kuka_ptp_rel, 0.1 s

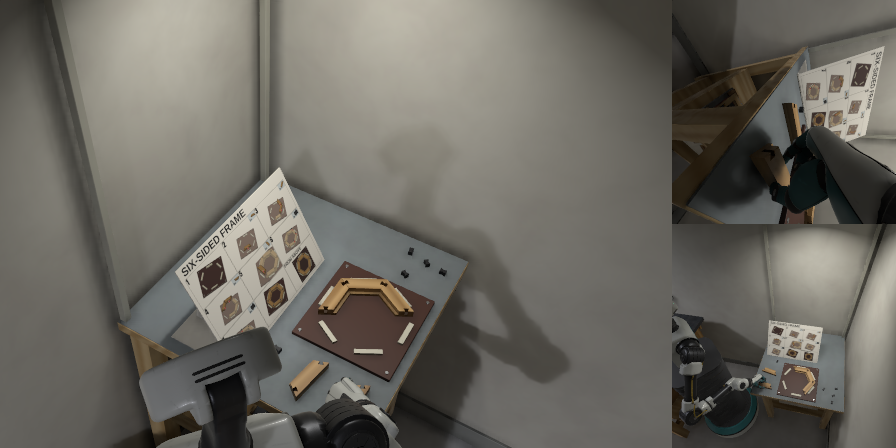R joints -41 29 124 -6 -32 -19, 299 -350 23, 40 -50 -77, 78 62 0, 16, tips 15 25 124, 15 69 125, 6 43 73, -10 41 65, -22 39 59. Torso joints 462. Base. Camera -417 68 1390, 65 -30 -70, -36 -93 7

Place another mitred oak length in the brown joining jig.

PTP_REL {A1 -0.61, A2 1.42, A3 0.84, A4 -0.79, A5 -0.51, A6 1.88}
GRIP(0.5)
SET_thumb({thumb_x 0.2, thumb_y 1.4, thumb_z -0.3})
SET_index({index_x 0.1, index_y -1.3, index_z -0.3})
